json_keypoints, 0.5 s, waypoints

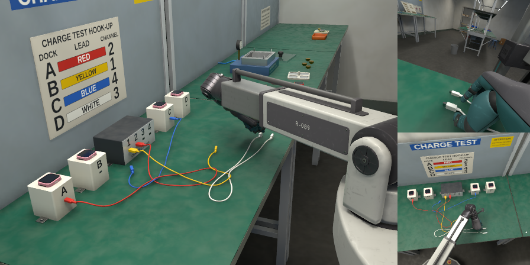R 321 -566 39, -16 -40 -90, -95 30 3, 9, tips 15 28 122, 15 67 123, 6 36 87, -8 31 78, -18 32 70. Base. Camera 304 736 590, 15 -90 -40, -99 -15 -3
{"arm": {"points": [340.1, -517.2, 147.1, 334.9, -570.0, 38.6, 307.6, -561.4, 39.5], "thumb": [14.9, 28.2, 122.1], "index": [15.4, 67.3, 122.9], "middle": [5.8, 36.3, 86.6], "ring": [-8.3, 31.1, 78.4], "little": [-18.1, 32.2, 70.3]}, "base": [0.0, 0.0, 0.000]}

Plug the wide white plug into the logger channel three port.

{"arm": {"points": [332.3, -526.6, 125.9, 329.3, -580.4, 17.8, 302.0, -573.2, 18.7], "thumb": [14.4, 27.9, 121.6], "index": [15.0, 67.6, 123.0], "middle": [6.2, 35.9, 86.4], "ring": [-8.3, 31.1, 77.3], "little": [-17.8, 32.7, 71.0]}, "base": [-0.1, -0.4, 0.000]}
